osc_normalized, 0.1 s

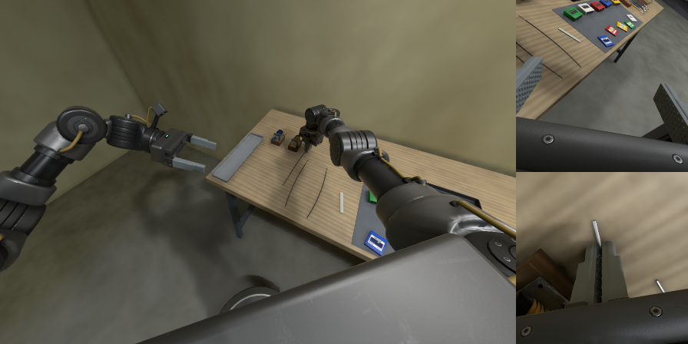R 703 -455 12, 2 -5 -100, -93 -36 0, 3. L 493 21 292, -36 -89 -29, -92 30 23, 110. Camera 125 -21 623, 62 -18 -76, -27 -96 0

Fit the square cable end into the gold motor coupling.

[0.000, 0.000, 0.000, 0.000, 0.000, 0.000, 1.00, 0.000, 0.000, 0.000, 0.000, 0.000, 0.000, -1.00]
